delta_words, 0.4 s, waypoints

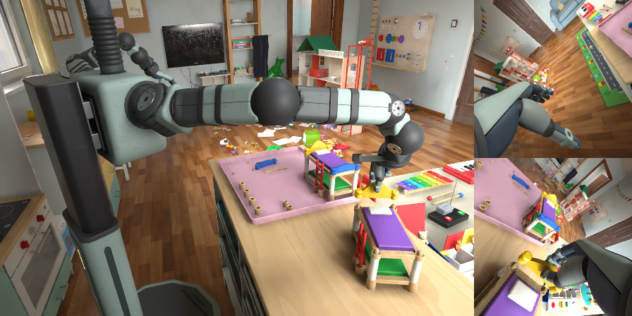R 332 409 669, 1 100 3, 23 -3 97, 4, tips 13 30 104, 20 46 106, 6 47 105, -8 36 47. L -322 288 1330, -1 100 0, -74 -1 -67, 81, tips 13 10 103, 18 -89 104, 3 -89 105, -11 -90 102. Base. Camera 572, -3 42 91, 100 6 0

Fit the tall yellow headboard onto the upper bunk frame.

R right 3 down 7 near 7 ccw 2 close 4t501509497i499495498m500496498r500500500 L right 0 tipaway 0 B500500500
